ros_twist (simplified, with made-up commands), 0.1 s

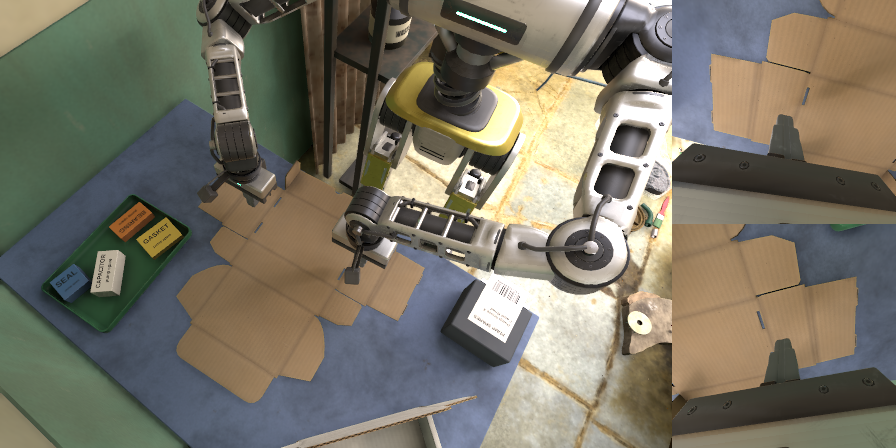R 361 -284 54, -1 -3 -100, -1 -100 3, 0. L 364 -16 55, -1 4 -100, -1 -100 -4, 0. Base. Camera 648 59 802, -39 -19 -90, -50 87 3

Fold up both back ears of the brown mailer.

right_twist: {linear: {x: 0.180, y: -0.119, z: -0.026}, angular: {x: 0.00, y: 0.00, z: 0.00}}
right_gripper: {position: 0.000}
left_twist: {linear: {x: 0.180, y: 0.090, z: -0.029}, angular: {x: 0.00, y: 0.00, z: 0.00}}
left_gripper: {position: 0.000}
cmd_vel: {linear: {x: 0.000, y: 0.000}, angular: {z: 0.00}}
